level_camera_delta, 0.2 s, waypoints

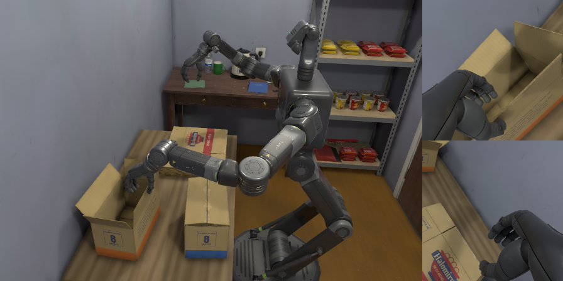R -75 630 1688, 1 100 0, -93 1 -36, 40, tips 15 19 124, 21 74 125, 4 74 125, -12 75 122, -27 77 109. L -230 808 1018, 0 100 0, 92 0 -40, 40, tips 15 -19 125, 21 -74 126, 4 -74 125, -12 -75 122, -27 -77 109. Base. Camera 1042, 1 51 86, 100 -3 0

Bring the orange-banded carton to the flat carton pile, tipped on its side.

R500500500500500500499t500500500i500500500m500500500r500500500l500499500 L502507500500501500491t500494500i500506500m500505500r500505500l500504500
